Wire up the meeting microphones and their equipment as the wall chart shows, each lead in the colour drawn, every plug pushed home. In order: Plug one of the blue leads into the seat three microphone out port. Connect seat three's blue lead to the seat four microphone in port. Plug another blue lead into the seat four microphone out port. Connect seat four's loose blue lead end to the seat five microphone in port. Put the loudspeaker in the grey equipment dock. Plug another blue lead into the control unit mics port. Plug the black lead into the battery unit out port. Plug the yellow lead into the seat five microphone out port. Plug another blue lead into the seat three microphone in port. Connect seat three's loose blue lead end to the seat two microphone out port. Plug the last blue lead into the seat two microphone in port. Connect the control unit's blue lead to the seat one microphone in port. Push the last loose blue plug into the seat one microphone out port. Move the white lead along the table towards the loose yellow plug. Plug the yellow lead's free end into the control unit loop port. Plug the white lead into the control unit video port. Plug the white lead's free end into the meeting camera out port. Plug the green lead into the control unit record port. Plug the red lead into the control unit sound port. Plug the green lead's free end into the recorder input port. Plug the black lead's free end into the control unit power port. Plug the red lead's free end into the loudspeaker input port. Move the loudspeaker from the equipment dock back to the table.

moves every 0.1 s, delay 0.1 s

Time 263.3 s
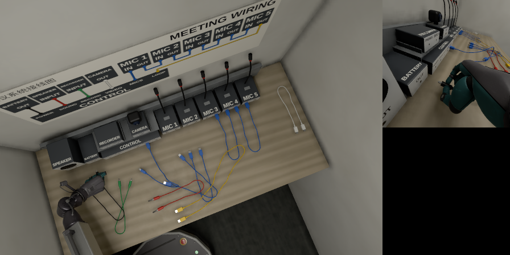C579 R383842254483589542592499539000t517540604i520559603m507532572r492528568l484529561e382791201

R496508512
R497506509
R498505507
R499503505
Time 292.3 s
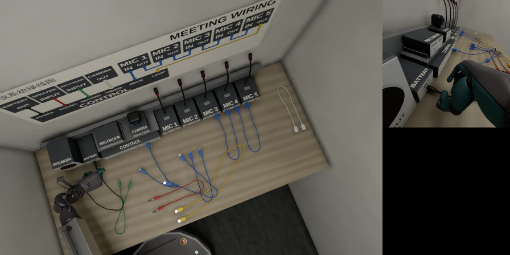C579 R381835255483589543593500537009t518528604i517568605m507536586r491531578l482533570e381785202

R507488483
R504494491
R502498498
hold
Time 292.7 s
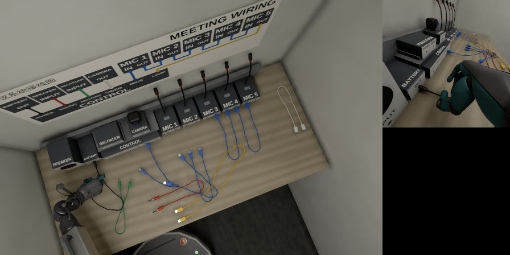C579 R383832250483589543593500537009t518528604i517568605m507536586r491531578l482533570e383782197

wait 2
Rt500498504i499504505
Rt501489512i498515513
Rt501476517i497527514
Rt499469514i499527508
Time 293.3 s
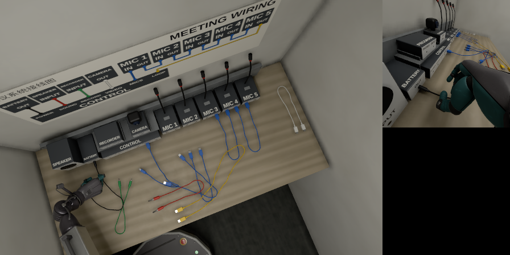C579 R383832250483589543593500537014t518525608i516573611m507536587r491531578l482533570e383782197

Rt498473507i501521501
Rt497484501i501511498
hold
hold
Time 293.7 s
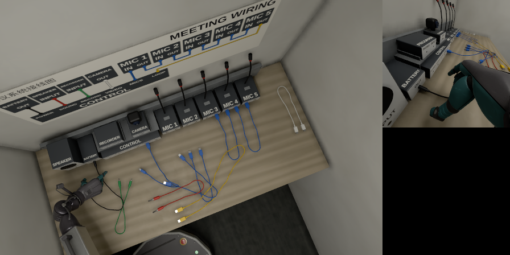C579 R383832250483589543593500537063t516492622i516603619m507536587r491531578l482533570e383782197

R511495496t499502500i500498500
R523490491499498500500t500506500i500495501
R534489487499491500500t500509500i500493502
R538491485499485499500t500511500i500491503
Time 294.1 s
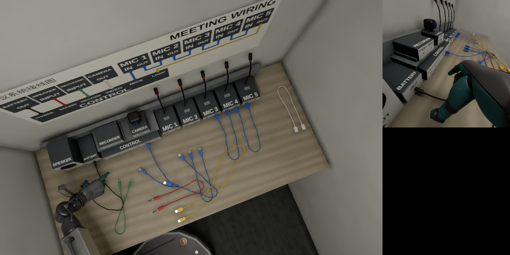C579 R388830248483589542593500538060t515493622i516601619m507536587r491531578l482533570e387780195

R541495484499482499500t500511500
R541498484499481499500t500512500
R541500485499481500500t500510500i500495501
R539500488498481500500t499508500i499492501
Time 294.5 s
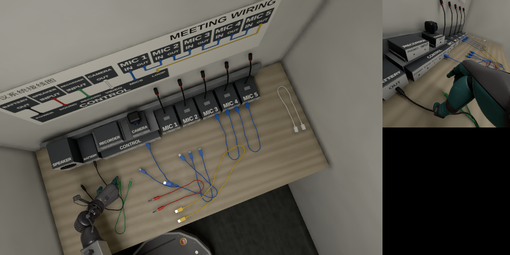C579 R403828242474590536581500559043t515506622i516593622m507536587r491531578l482533570e409777185

R536500499498481499500t499506500i499490501
R531500512499481499500t500504500i500489501
R533501517499481499500t500503500i500489500
R536500515499481499500t500503500i500489500
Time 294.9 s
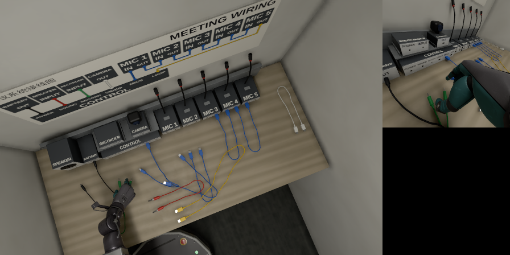C579 R419828241465591524559501581028t515515622i515581623m507536587r491531578l482533570e434776184

R541500511499481498500t500504500i500491500
R544500507500481498500t500506500i500496500
R548500501500481498500t500507500i500497500
R550500496499481499500t501501499i501494499r500500499
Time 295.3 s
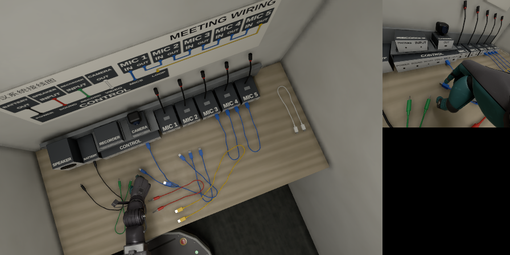C579 R437828245462591513535501594018t515521622i515571623m507536587r491531578l482533570e455775188

R550500490499481499500t501513496i502481496m500499497r500499496l501499498
R549500485500481498500t500501500i499500500m499500500r500500499l500500501
R548500480500480498500t500506499i500499500l501500500
R548500476500480498500t502516495i502489497m500499497r500499497l501500498
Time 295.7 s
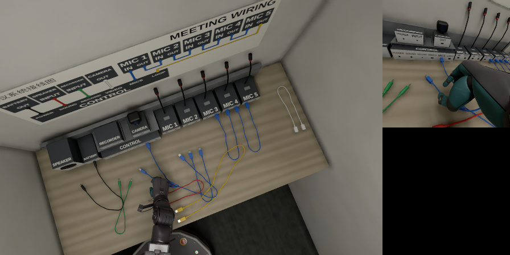C579 R455828241461592504513501599004t515529620i516559621m506536585r491531577l482532569e472775188

R545500471499480498500t500501500i500503500m500500501r500500501l500500501
R542502468499480498500t500494502i499509501r500500501
R538505464499480498500t499488504
R533509462499481498500m500501501
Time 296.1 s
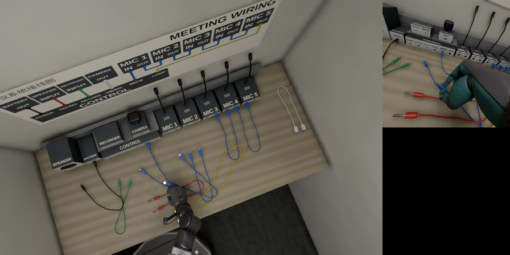C579 R477828227464593492481501598007t516529621i516566622m506536586r491531578l482532570e497775181

R527515460499481498500
R521519461499481498500
R518520468499482498500
R516519476499485498500
